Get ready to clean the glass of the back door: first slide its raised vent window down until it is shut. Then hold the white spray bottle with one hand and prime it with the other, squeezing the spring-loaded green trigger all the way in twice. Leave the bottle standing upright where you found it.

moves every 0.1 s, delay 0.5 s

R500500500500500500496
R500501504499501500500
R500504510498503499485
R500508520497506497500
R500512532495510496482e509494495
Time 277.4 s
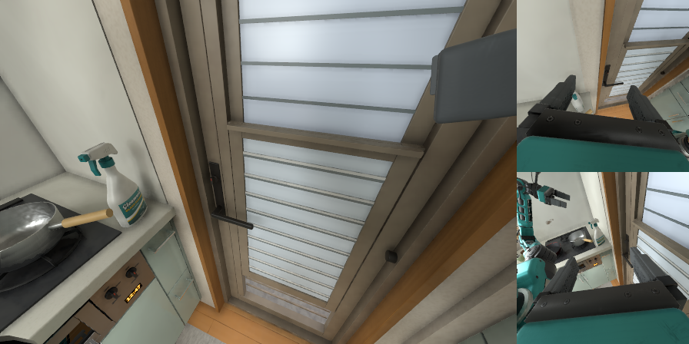C533 R524504282425533558562504578094e596551268 L402505323553551568576507436094e370537242

R501515542493514496500e511490494
R502517546493516496480e502491500
R502518548493516495500
R501518549493516495480
R502517549493517496500
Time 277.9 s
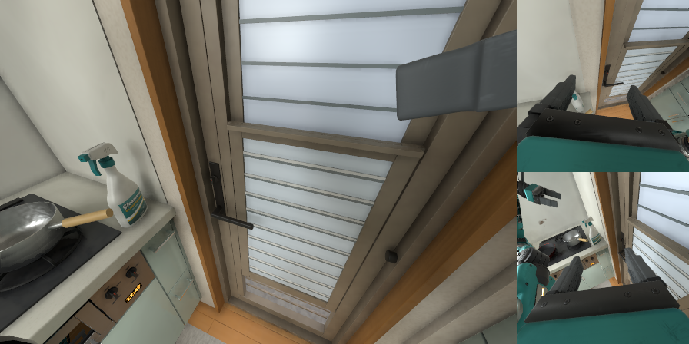C533 R524507289430538561567505574073e596551268 L402505323553551568576507436094e370537242

R502517547494518496480
R502517547495518496500
R501517548495517496482
R501517548496517496500
R502517547497518496489
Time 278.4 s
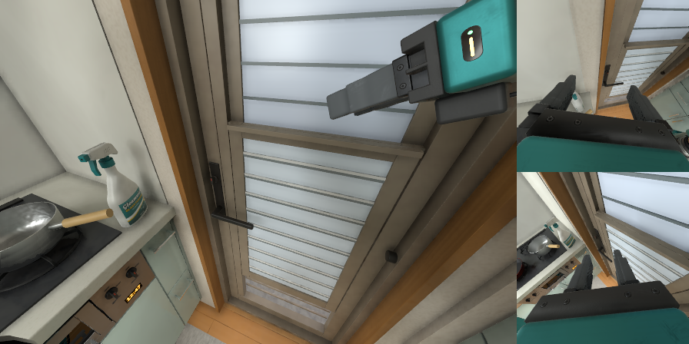C533 R525517317456553573588507548034e595545270 L402505323553551568576507436094e370537242

R503517542497515496500
R504519535498510497500e485502507
R505518526500506499500
R505515517
R503509508
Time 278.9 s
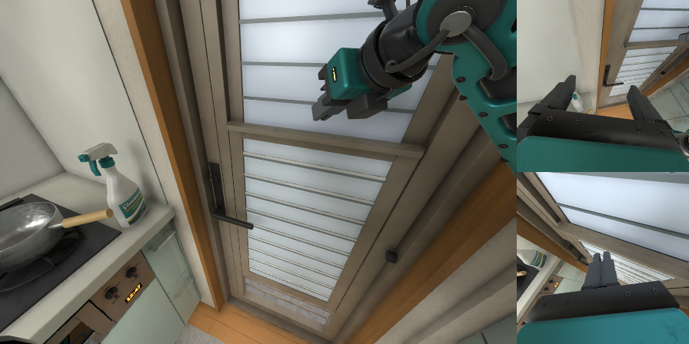C533 R526526340483562577598503519001e588541276 L402505323553551568576507436094e370537242

R501504503500500500500
hold
hold
hold
R500505500
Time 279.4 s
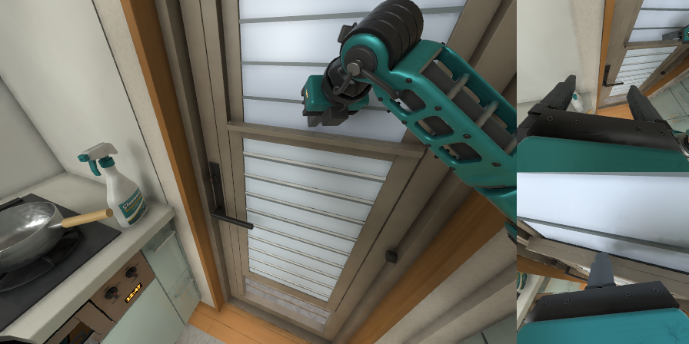C533 R529535355496564577600500506000e581541279 L402505323553551568576507436094e370537242

R500512501
R501519502
R501525502499500500500
R501537501
R501548501497500500500 L500501501
R501552502 L499504504499498500500
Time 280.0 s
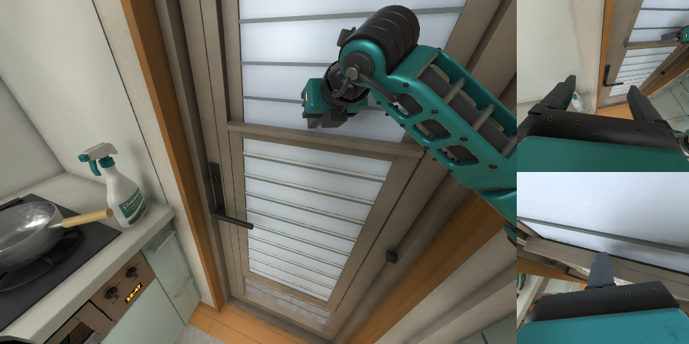C533 R529536356496564576600500506000e581542279 L402505323553551568576507436094e370537242

R501552501497500500500 L497509507497495500495
R501552501496501500500 L494517512495491501500
R501553501496501500500 L492524517493488501493
R501552501497500499500 L491528520493486501500
R501552501497500499500 L490530522493484501495
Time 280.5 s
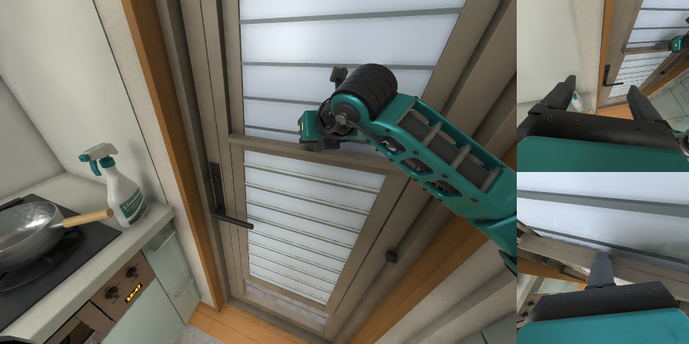C533 R529551356495565576600500506000e583551276 L402505323553551568576507436094e370537242

R501551501497500500500 L490530522493483501500
R501550500497500500500 L490530522493482501496
R501541500497500500500 L489530522494482501500e499492503
R501530500 L489530521495482501496
R501520500 L490528519496483501500
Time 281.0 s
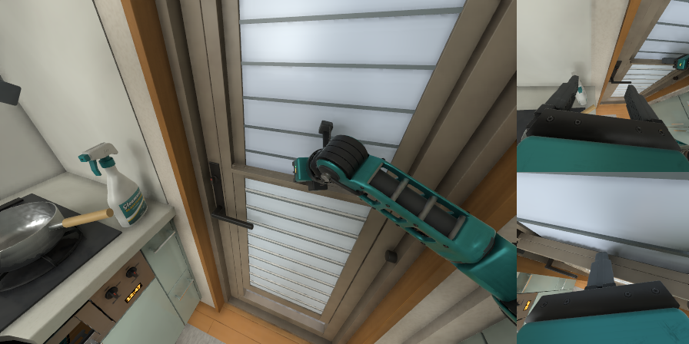C533 R529579357496568573600500506000e584565270 L398517331537559571588502453080e371534238

R501515500 L491525517496485501500
R501512500 L494518513497489501500
R501511500 L496511508499493501500
R501508500
L500501501
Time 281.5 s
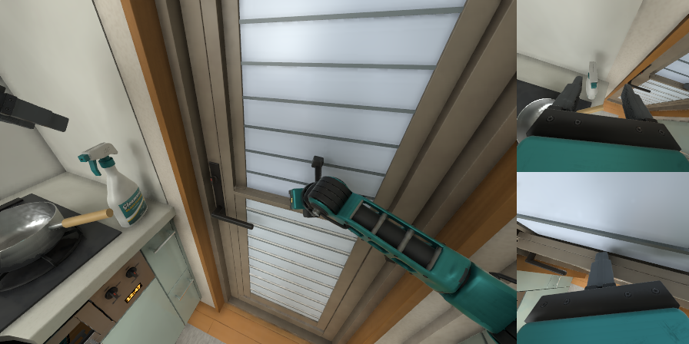C533 R529598357495570572600500506000e583572266 L393532342514567572598499481072e371530239

hold
hold
hold
R498501495499499500500 L500505506500500500495
R495495489500497501510 L501511512500500500487
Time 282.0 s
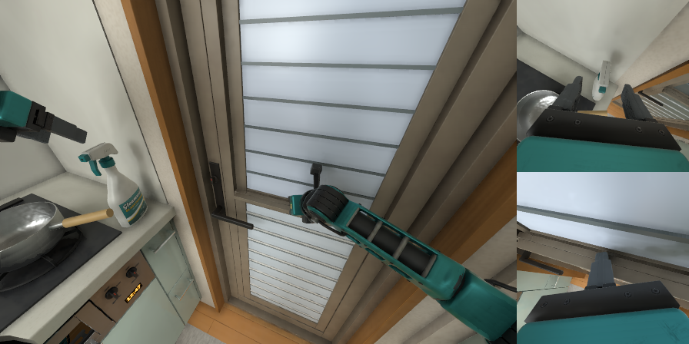C533 R529602357495570572600500506000e583573266 L390541347501570571600500499072e370527242

R488483481504493503506 L502517518500501500500
R482472475507490504516 L502522522500501500490
R474471475508488505500 L502523523500501500500
R467472479508486506525 L501521521
R464473481509485506500 L500517518
R463473481510485506527 L500514515
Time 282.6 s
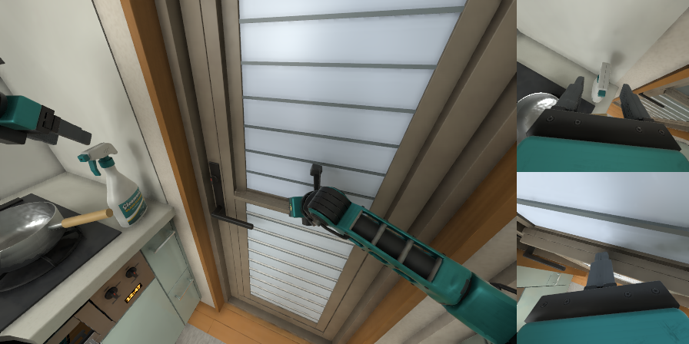C533 R527600353492569572600501510004e584574264 L390544351501571571600500499062e370526243

R462474481510485506500 L501512512
R462474481509485506524 L500510509500500500482
R462474481509485506500 L500506505
R463474481509485506519 L500502502500500500460
R466476481509486506500 L500500500500500500460
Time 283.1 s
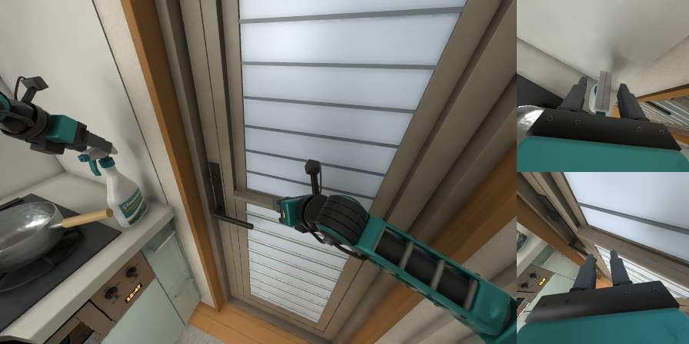C533 R509583340464553577592508537037e588575260 L391556363502571571600500497056e370526254

R469478483508487506508e495497506 L500500500500500500460
R477485488506490504500 L500500500500500500467
R486490493504494502500
R494495496
hold
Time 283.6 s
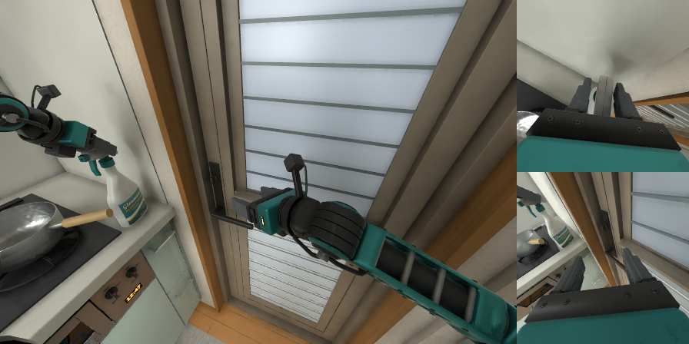C533 R490570331441536572579509561073e586576261 L391559366502571571600500497038e370526256

hold
hold
hold
R497500501500499501500 L504495498
R492500501501498501500 L509490496
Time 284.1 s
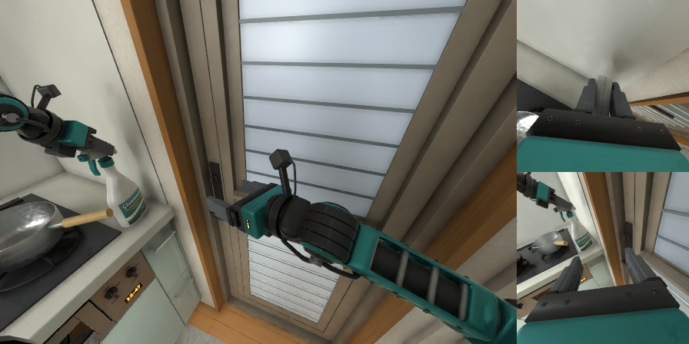C533 R481564326431527567570507571078e584575264 L391558366502571571600500497028e370526256

R486498501502497501500 L518483494501502500500
R481497502503496502500 L526479491502504500500e500503501
R474496503504494503500 L536481486501508500500e500504501
R468495504504493503500 L544487483501511500500e500502500
R465494504505492503500 L547493482501513499500e500502500
R464495504505492503500 L547494481501515499500
R465495504505492503500 L547495478500515500500
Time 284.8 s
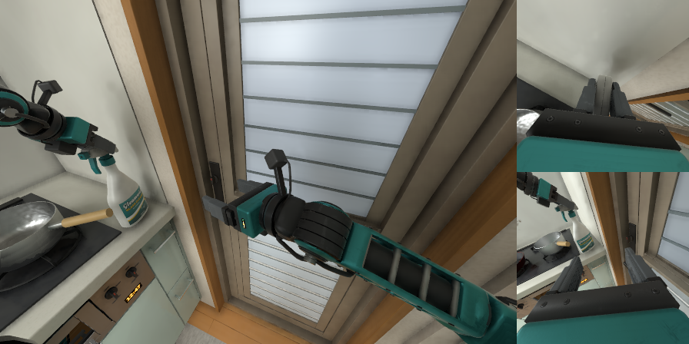C533 R478564326429526565568507573078e582575264 L395555364502571570600500496028e370526256

R467495503505493503500 L545496476500514500500
R472495502504494503500e482489511 L540497475501514500500
R478496502503495502500 L535497475501512500500
R486497502503497501500 L524498481500509500500
R491499500502498501500 L515498488500506500500
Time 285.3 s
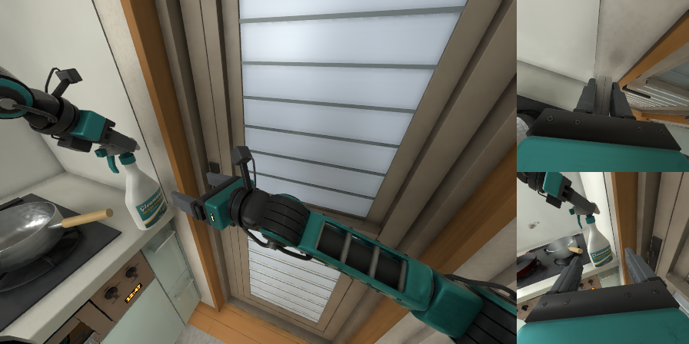C533 R458561329418516555557504582078e568572272 L421550354519571568596500473028e370528257

L507498495
R499499500 L502498498
hold
L499498499
R500500500
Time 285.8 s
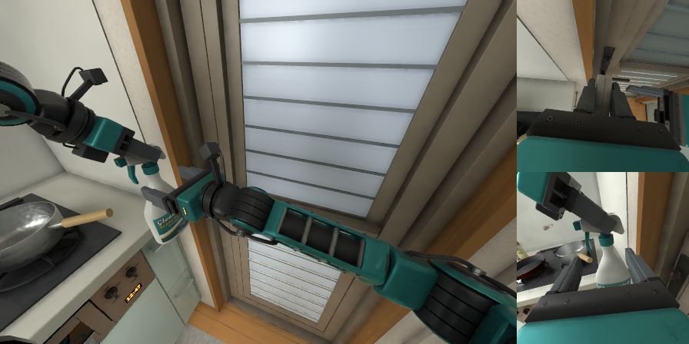C533 R446559331413509548549500587078e560568276 L439550342533571562588500453028e370528257

R495501502
R490502505
R483502508
R478502510
R477502511
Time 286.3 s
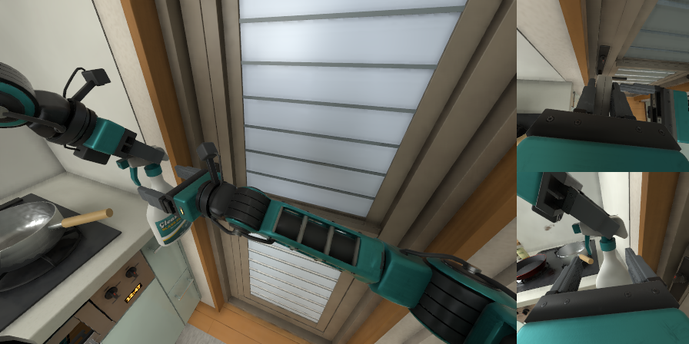C533 R445559331413509548548500588078e560568276 L440550341534571562588500452028e370528257

R479503511
R483502509
R488500507500500500488
R495500505
R500500503500500500479
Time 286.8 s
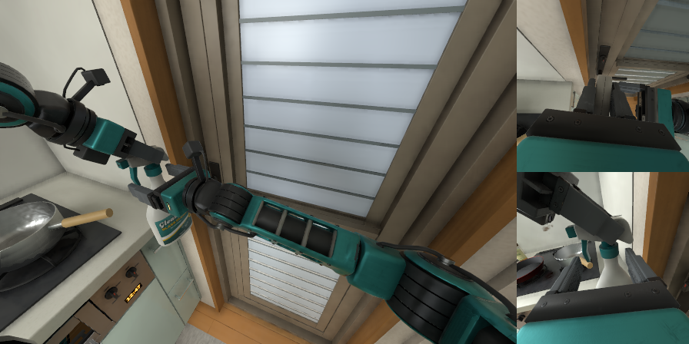C533 R437560335413509548548500588078e553566278 L440550341533571562588500452028e370528257

R502500502
R504500504
R502499503
hold
hold
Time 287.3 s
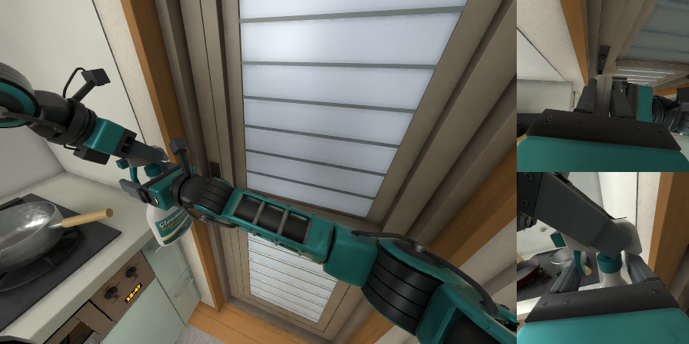C533 R430561339412509548548500588072e544561280 L440550341534571562588500452028e370528257

R502500501499500500490
R502499501499500500490
R502499501499500500490
hold
hold
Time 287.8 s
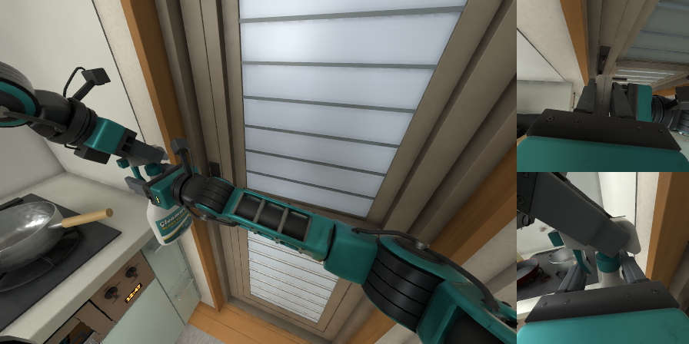C533 R430561340412509548548499588058e544560280 L440549342534571562588500452028e370528258

hold
R501499500500500501503
R500499499500500501513
R499499497
R500500498499501500510
R501500498
R500500498500500500491
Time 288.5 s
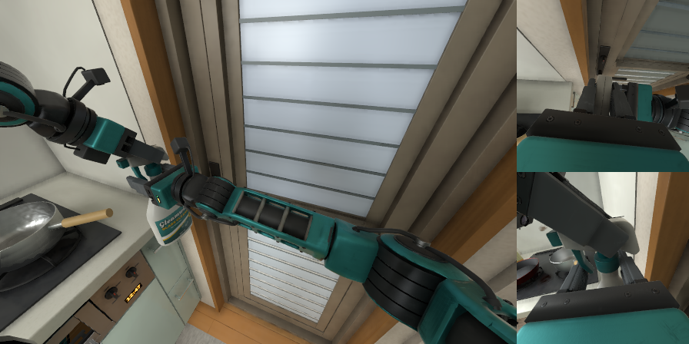C533 R430561340412509547548499588054e544560280 L440549342533571562588500453028e370528258

R501500500
R501500502500500500483
R502500504
R502499503
hold
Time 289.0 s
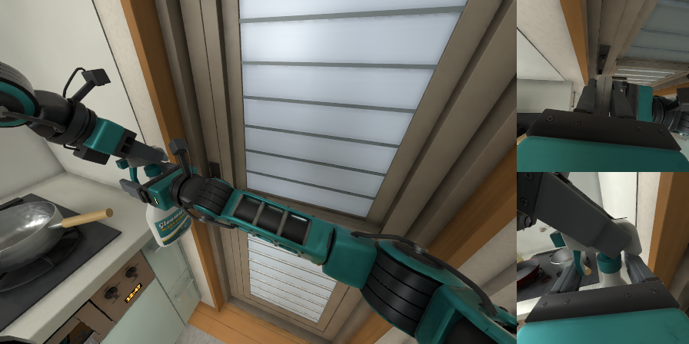C533 R430561339413509548548500588074e544562279 L440550341533571562588500452028e370528257

hold
R502499502499500500490
R502499502499500500490
hold
R501499500
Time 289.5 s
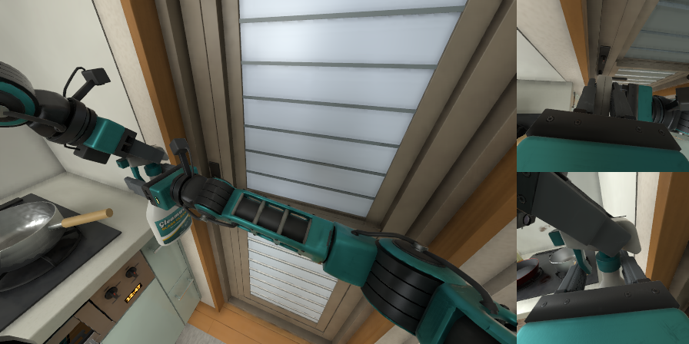C533 R430561340413509548548499588059e544561280 L440549342533571562588500452028e370528258

R501499500499500501492
hold
hold
R500499500499500501510
R500499499499500501514
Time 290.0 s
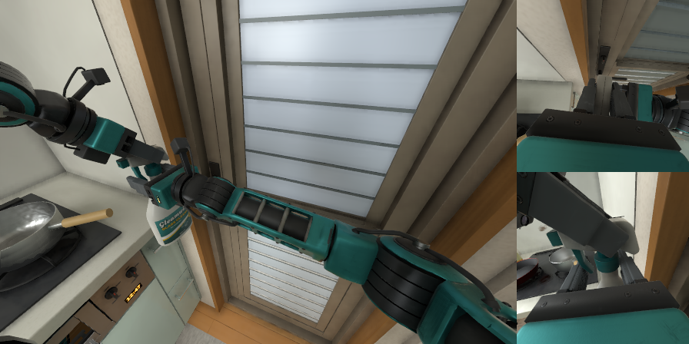C533 R431561340413509548548499588054e544560280 L440549342533571562588500452028e370528258

R500499498
R500500498499500500508
hold
R500500497500500500500
R506499495
R513498492e515504499
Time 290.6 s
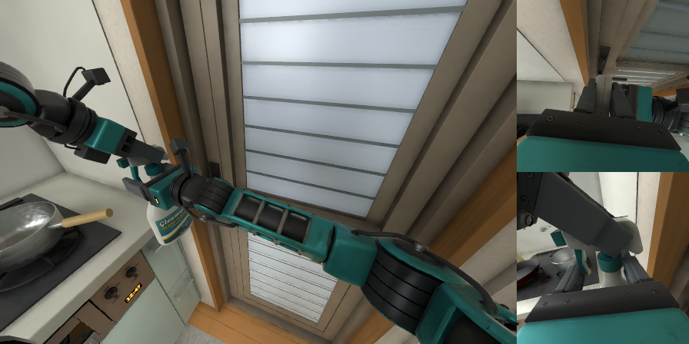C533 R430561339412508548548500588069e544562280 L440549342534570563588500452028e370528257

R524498487
R533497483500500499503 L500498500
R541497482498501496500 L496498502500498500500e500505502
R545498483495503493508 L490497507500496500500e499504500
R546499486493505489500 L480497514501493500500
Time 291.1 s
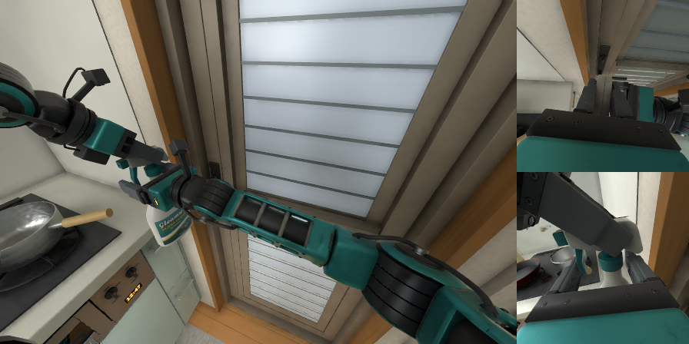C533 R431561338413509548548500588077e545563279 L440550341534571562588500452028e370528257

R545499488491506486503e538476501 L471498520501490500500
R543500490491506486500 L462498523500488500500
R538500492492505487500 L458499523500486500500
R528500494494504491500 L456500521500486500500
R518500495496502494500 L455501518500486500500
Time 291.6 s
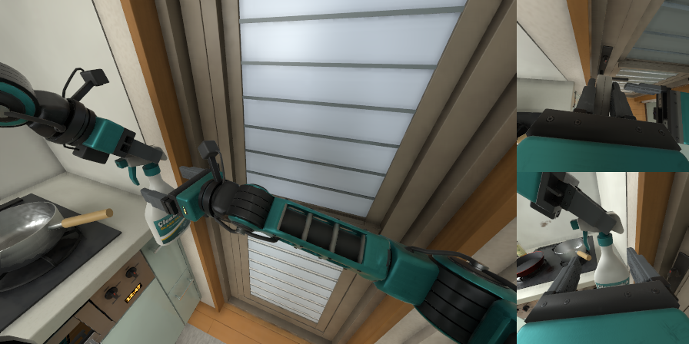C533 R450560330415515550550500586085e564566276 L438550343532571563589500455028e370528258

R508500497498501497500 L455501516500486500500e500500499
R503499499499501499503 L457502515500487500500e500502501
R500500500 L462504513500490500500e500501501
L469507511500494500500
L477510507500497500500
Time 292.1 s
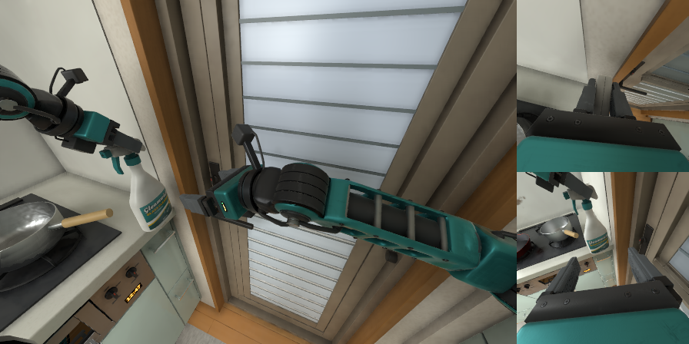C533 R471560325426541554559500581088e580555276 L417550356517571569597500476028e370527257

L485510504
L493509501
L499505499
L501502499
L501500499
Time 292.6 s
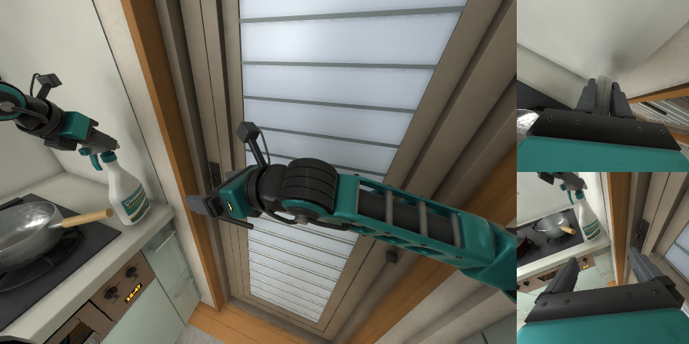C533 R473560324428544554560500580091e582554276 L394555365502571571600500497028e370527256

hold
hold
L500498499500500500500
hold
hold
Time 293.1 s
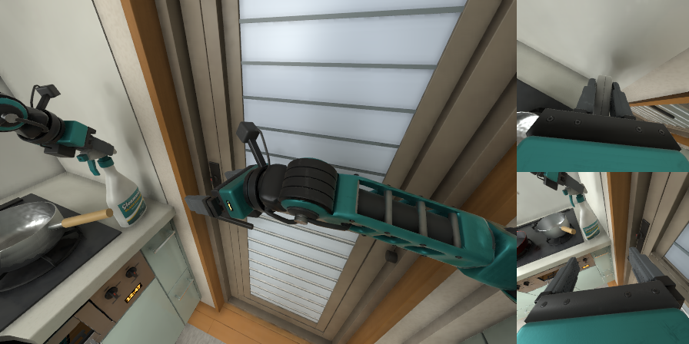C533 R473560324428544554560500580091e581554276 L391558366502571571600500497028e370527256

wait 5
L500500499500500500516
hold
hold
L500500500
hold
hold
L500500499500500500504
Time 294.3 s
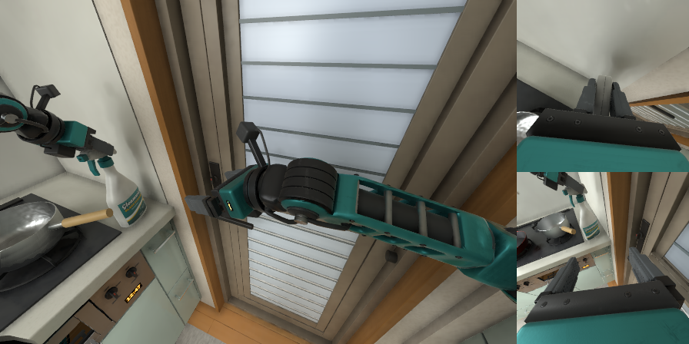C533 R473560324428544554560500580091e581554276 L391558366502570571600500497028e370527256

L500498497
L500493493500500500512
L500485487
L500479482499500500517
L500474479
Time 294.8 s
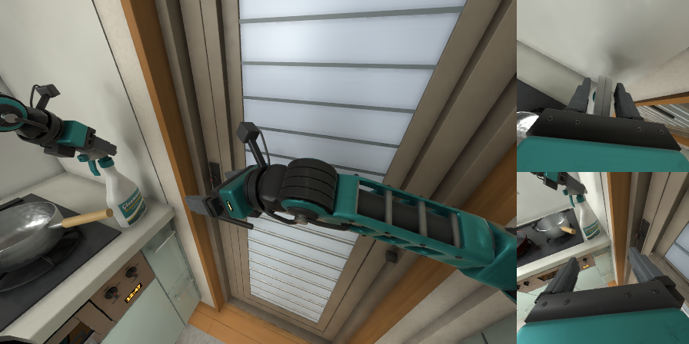C533 R473560324428544554560500580091e581554276 L391558366502570571600500497048e370527256

L500473478500500500517
L499474479
L499477481500500500507e501502491
L500484487
L500490492
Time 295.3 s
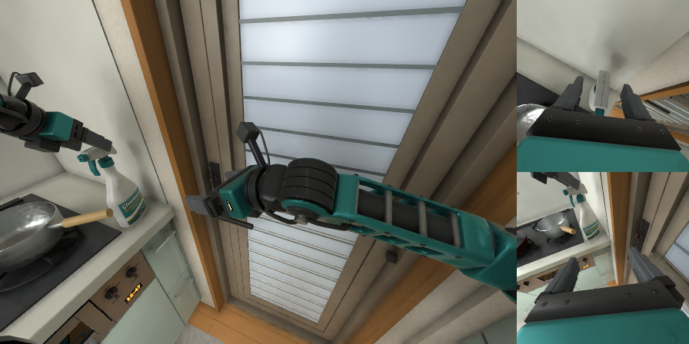C533 R473560324428544554560500580091e581554276 L391551359502571571600500497073e370526251

hold
hold
hold
L500500500
hold
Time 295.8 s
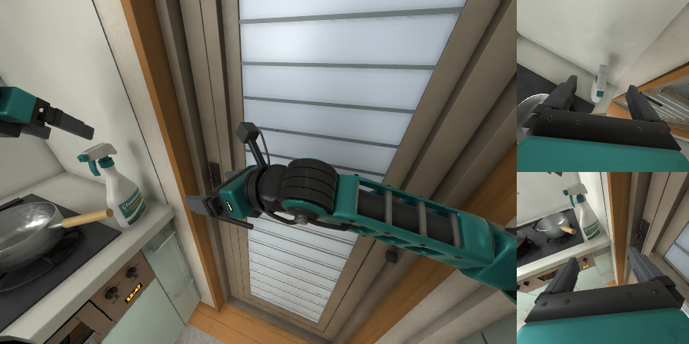C533 R473560324428544554560500580091e581554276 L391539349502571571600500497090e370526244

hold
hold
hold
hold
hold
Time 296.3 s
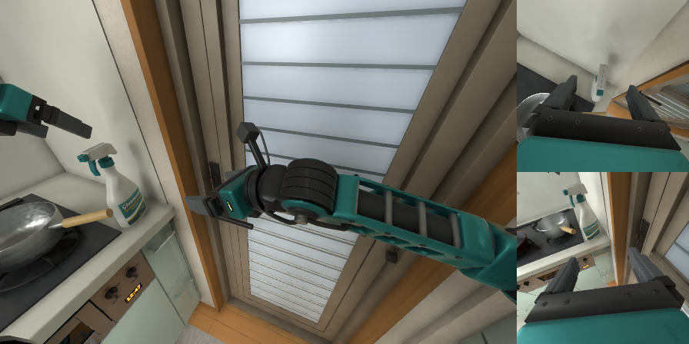C533 R473560324428544554560500580091e581554276 L391538349502571571600500497090e370526244

hold
hold
hold
hold
hold
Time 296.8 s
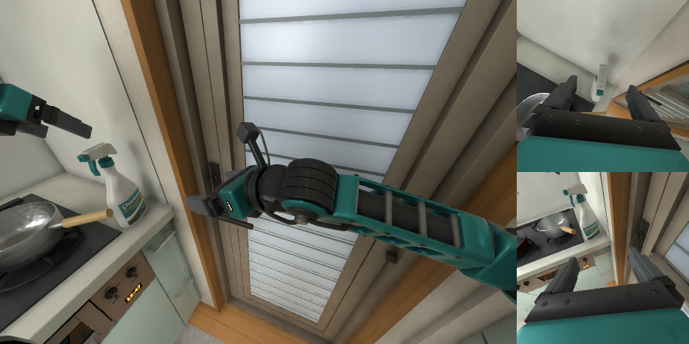C533 R473560324428544554560500580091e581554276 L391538349502571571600500497090e370526244

done
